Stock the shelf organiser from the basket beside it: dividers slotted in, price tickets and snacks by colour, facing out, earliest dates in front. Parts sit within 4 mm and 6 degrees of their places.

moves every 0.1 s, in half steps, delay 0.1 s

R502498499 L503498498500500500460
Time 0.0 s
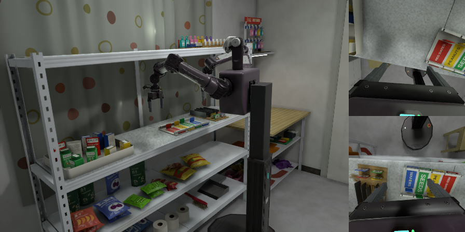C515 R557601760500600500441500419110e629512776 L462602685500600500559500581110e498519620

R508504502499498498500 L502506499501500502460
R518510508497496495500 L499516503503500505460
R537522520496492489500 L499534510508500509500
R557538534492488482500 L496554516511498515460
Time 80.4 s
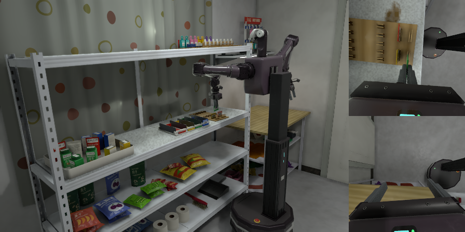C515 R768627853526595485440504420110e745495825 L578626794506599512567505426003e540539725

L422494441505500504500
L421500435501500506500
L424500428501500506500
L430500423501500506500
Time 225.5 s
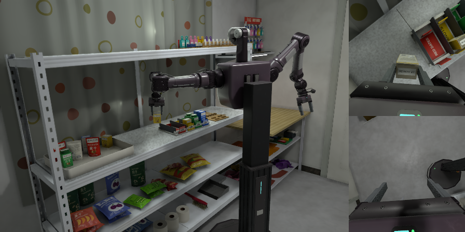C515 R736627715519595477417504445110e705496696 L462614705495595529599502511055e478545610

L564498583502472480500
L560496581500474477500
L555496575498476473500
L546498568496478472500
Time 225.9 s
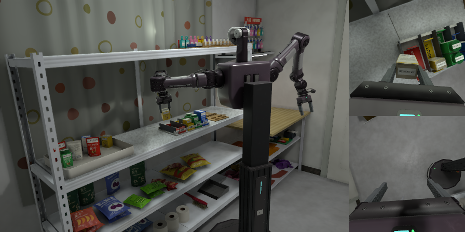C515 R736627715519595477417504445110e705496696 L476614724505595529594485532055e473548628

L541498564495480471500e496502576
L543500563494482469500e500496576
L545500566491480473500e504490583
L551504572488478479500e512484592
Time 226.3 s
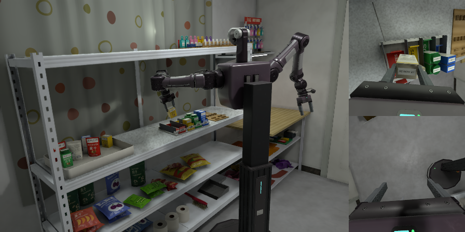C515 R736627715519595477417504445110e705496695 L486614739523594526582467547055e472549645

L550516566486480492500e518484591
L543534551483484507500e523484588
L528538532485488513500e523488572
L513528511490494510500e517496546
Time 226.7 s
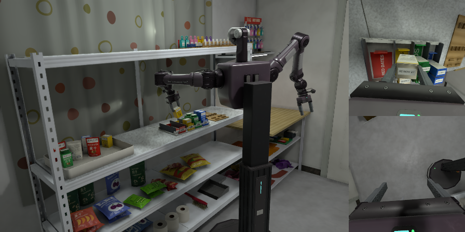C515 R736627715519595477417504445110e705496696 L496620753522596518573472562055e476546664

L503516498495500507500e509500523
L499506494
L497500495500500500500
hold
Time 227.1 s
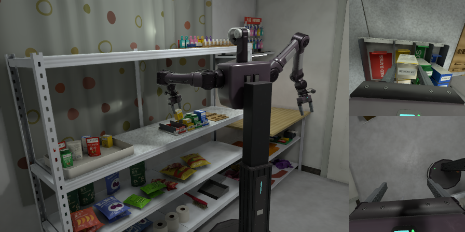C515 R737627715519595477417504445110e705496695 L497623753517597515574478564055e478545670

hold
hold
hold
L497500495
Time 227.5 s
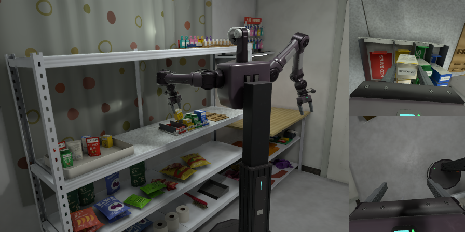C515 R737627715519595477417504445110e705496695 L497623754517597515574478564055e478545670

hold
hold
hold
L501500497
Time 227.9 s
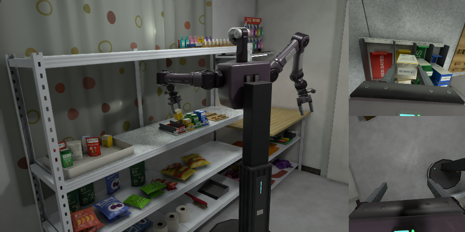C515 R736627715519595477417504445110e705496695 L496623753517597515574477564055e478545670

hold
L502508496498500504500
L502520496495500507500e513492523
L503534498491500512500e522490538
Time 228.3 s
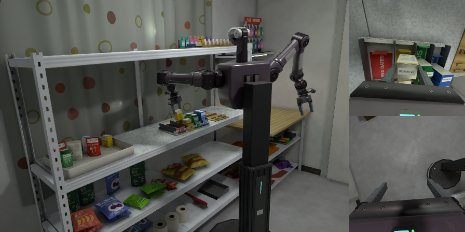C515 R736627715519595477417504445110e705496695 L497625753515598513574480564055e478545671

L504542502486500515500e528500553
L506544503486500515500e531510554
L504532502489500513500e524508542
L502522499493500508500e520502530
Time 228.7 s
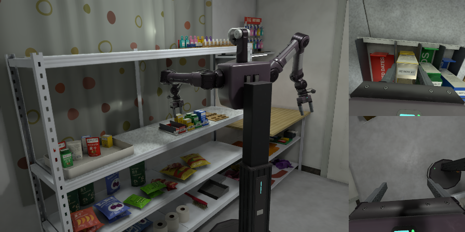C515 R737627715519595477417504445110e705496695 L498634755505600503575494565055e484545680

L501516497497500506500e517498522
Re502502503 L500514496498500504500e514496520
L500512496e510500513
Le507500508
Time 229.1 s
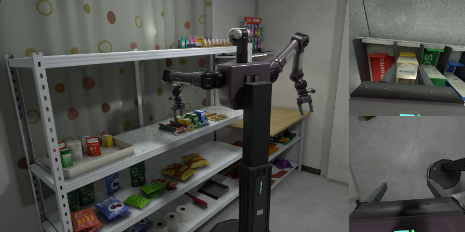C515 R737627715519595477417504445110e704496695 L498638755500600500575500566055e487545685

Re502504503
L500502496500500500500
hold
L499502498500500500512
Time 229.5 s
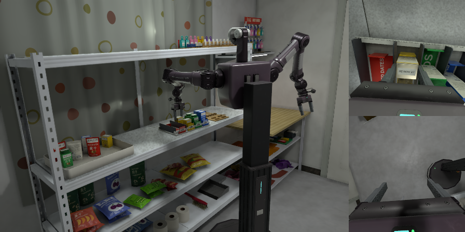C515 R737627715519595477417504445110e705496695 L498639755500600500575500566055e487544686

hold
hold
hold
hold
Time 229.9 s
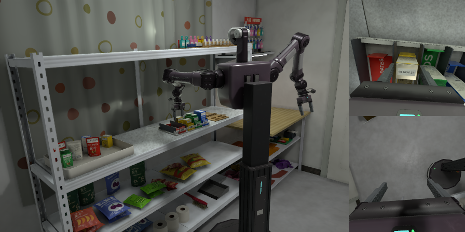C515 R737627715519595477417504445110e705496695 L498639755500600500576500566067e488544686

hold
L499498494
hold
hold
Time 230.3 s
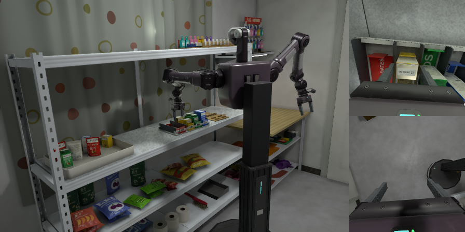C515 R737627715519595477417504445110e705496695 L498639754500600500575500566067e487544686

L499488498502500499500
L498476497504502495500
L495464491508508491500
L491460484514518488500
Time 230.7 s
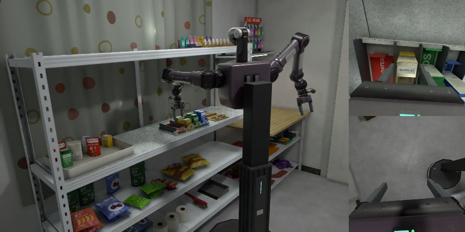C515 R737627716519595477417504445110e705496695 L498636755503600502576497564067e486543684

L488470479511528491500
L485486474505534497500
L486498476503536501500
L484500477504536502500
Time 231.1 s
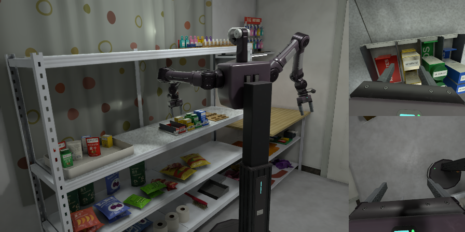C515 R736627715519595477417504445110e705496695 L495630750509599507588489546067e481541675

L484500477505536504500
L483500475503536505500
L482498473502536503500
L484498472504536502500
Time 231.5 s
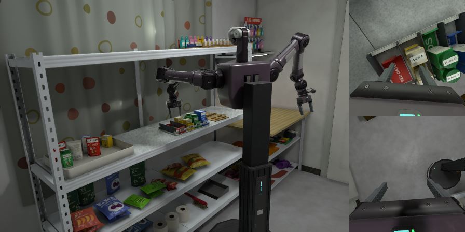C515 R737627715519595477417504445110e705496695 L492631746508599508598491519067e478540670

L484500472505536504500
L483500475503538505500
L484498477503538505500e497488488
L486498476503536505500
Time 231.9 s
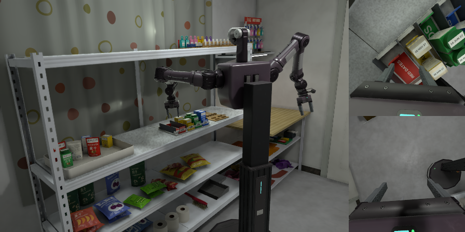C515 R736627715519595477417504445110e705496695 L488631740507599508599494490067e476539665

L485498474503536505500
L483500475501536506500
L482500473501536506500
L483498475503536505500
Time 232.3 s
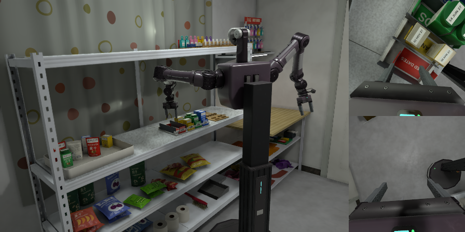C515 R737627715519595477417504445110e705496695 L485631735505600508592498462067e475537660

L483498475503536505500
L485500474501536506500
L485500474501536506500
L484498477501536506500
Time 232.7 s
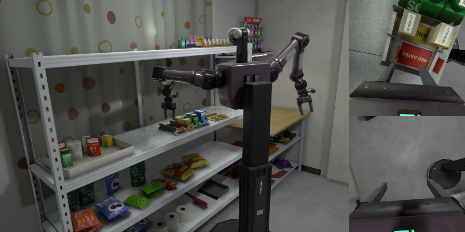C515 R736627715519595477417504445110e705496695 L482631730503600509578503438067e474537655

L486498476501538506500e498492485
L485500474500536504500e498492485
L483500475500536504500
L483500475500536504500
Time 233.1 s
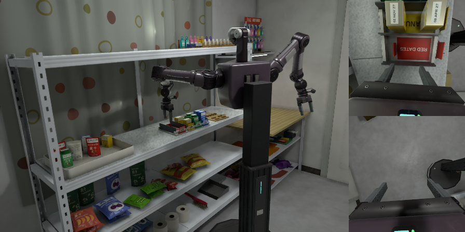C515 R736627715519595477417504445110e705496695 L478631725501600509557506418067e473536650

L485498474500536504500e496512477
L485498474500538504500
L486500476500538504500
L485498478500534504500
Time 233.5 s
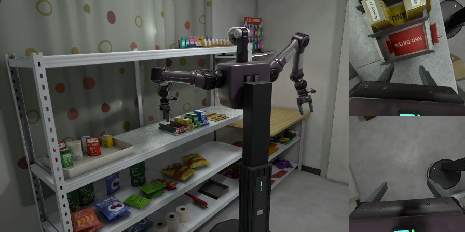C515 R736627715519595477417504445110e705496695 L475631720501600509531508405067e472538645

L491498484501520502500
hold
hold
hold
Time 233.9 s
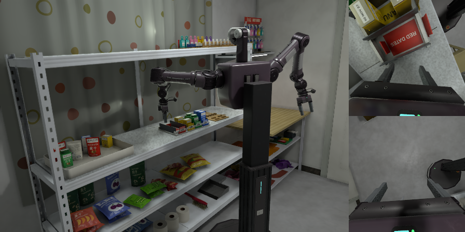C515 R736627715519595477417504445110e705496695 L473630718500600509519509402067e472538641

L492500491499516503500
L486500480500532504500
L483500475500536504500
L485498474500538504500
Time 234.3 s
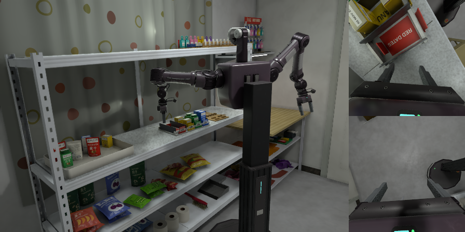C515 R736627715519595477417504445110e705496695 L471631716500600509503509400067e472539640

L485498474500538504500
L483500475500536504500
L484500477499536503500
L486498476499538503500
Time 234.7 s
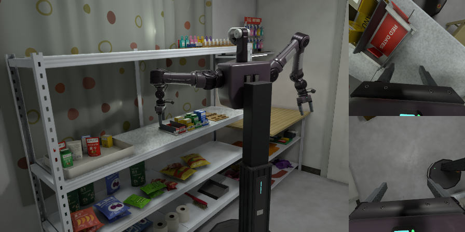C515 R736627715519595477417504445110e705496695 L467631710499600509474508404067e472540634

L486498476500538504500
L486498476500536504500
L485500474500536504500
L485500474500536504500
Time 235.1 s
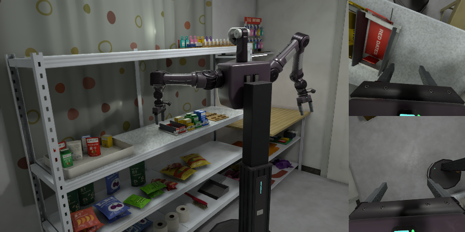C515 R736627715519595477417504445110e705496695 L464630705499600509448507415067e472542629

L486498476499538503500
L484498477499538503500
L484500477499536505500
L486500476499536505500
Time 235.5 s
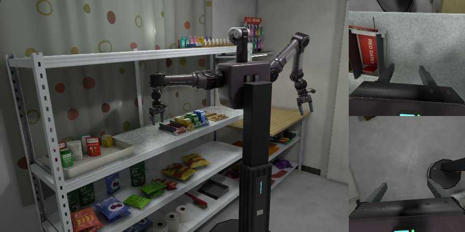C515 R736627715519595477417504445110e705496695 L461631700499600509425505434067e473544624

L486498476500536504500
L485498474500536504500
L485498474499538503500
L484498477498538504500
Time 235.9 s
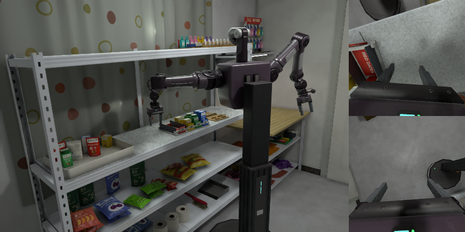C515 R736627715519595477417504445110e705496695 L457631695498600509410502457067e474546619

L486500476499536505500
L486500476500536504500
L485500474499538503500
L485498474498538504500
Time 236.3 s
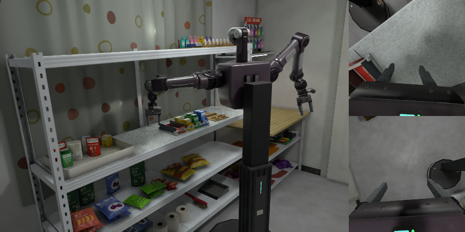C515 R736627715519595477417504445110e705496695 L454631690497600509401499485067e476548615

L486498476499536505500
L486500476499536505500
L486500476498536504500
L486498476499536503500
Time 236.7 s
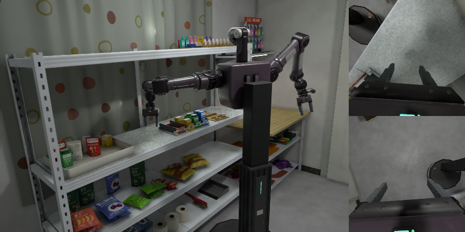C515 R736627715519595477417504445110e705496695 L450631685496600508401495514067e477550612

L487500477499534503500
L488502479498530504500
L492502486497522502500
L497504490497514499500
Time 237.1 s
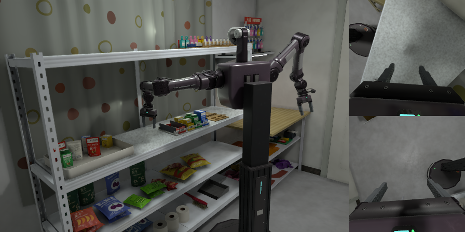C515 R736627715519595477417504445110e705496696 L447631681496600508407494537067e478551609

L499504494
hold
hold
hold
L502498499 B500502500
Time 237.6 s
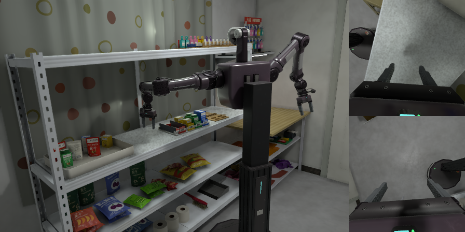C515 R736627715519595477417504445110e705496696 L447632680497600507409494541067e478551609

B500509500
B501519499
L495502496500500500500 B502529499
B503537499
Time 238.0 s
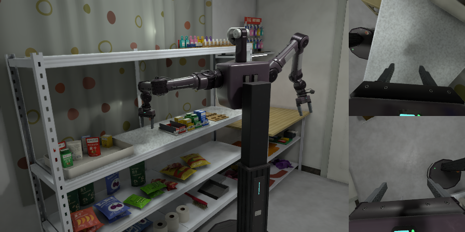C515 R733628713519595477416503445110e701496694 L443631679496600507409494541067e474551608

L490506494 B503545500
B503551499
B503554499
B503556499
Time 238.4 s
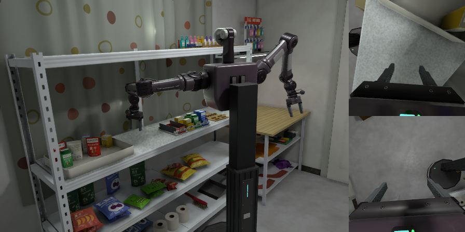C515 R711627706519595477416504445110e683496688 L422632673497600507409494542067e456551603

B504557499
B504556498
B503554499
B503549499
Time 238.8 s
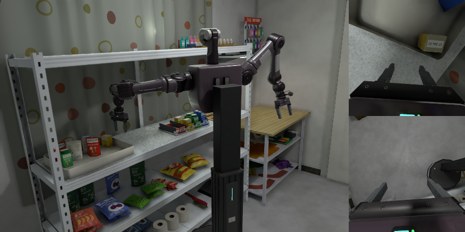C515 R687627698519595477416504446110e659496680 L398632665497600507409494542067e431551595

B503543499
B502536499
B501528500
B501518500
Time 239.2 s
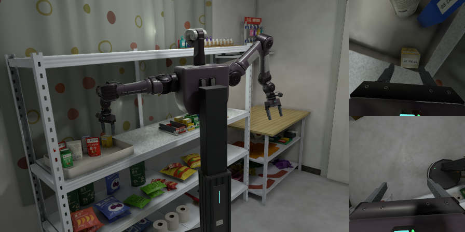C515 R669627692519595477416504446110e640496673 L380632660497600507410495542067e412551590

B501508500
hold
hold
hold
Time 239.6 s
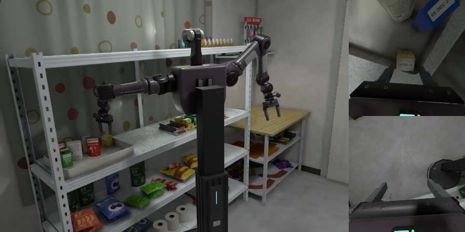C515 R667627691519595477416504446110e636497672 L377632659497600507410494542067e408551588

hold
hold
hold
hold
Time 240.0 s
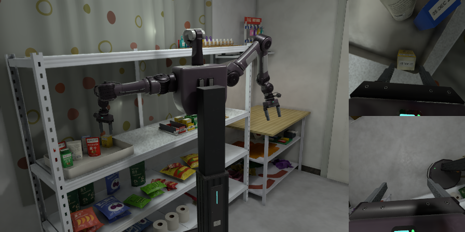C515 R667627691519595477416504446110e636496672 L377632659497600507410494542067e408551588

hold
hold
hold
hold
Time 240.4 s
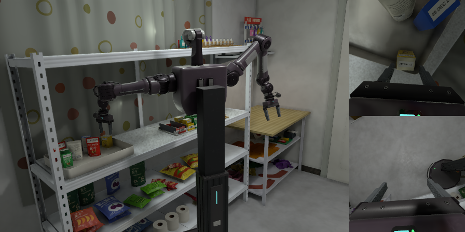C515 R667627691519595477416504446110e636496672 L377632659497600507409494542067e408551588

hold
hold
hold
L501506495497500499500
L500514493495500499500
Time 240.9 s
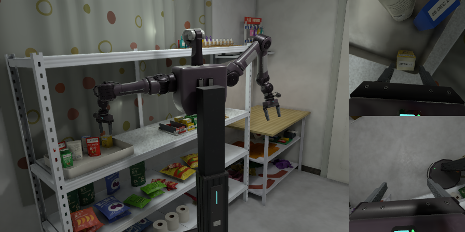C515 R667627691519595477416504446110e636496672 L377632659497600507410494542067e408551588

L501522495494500497500
L502528496491500496500
L501526497494500497500
L501518497
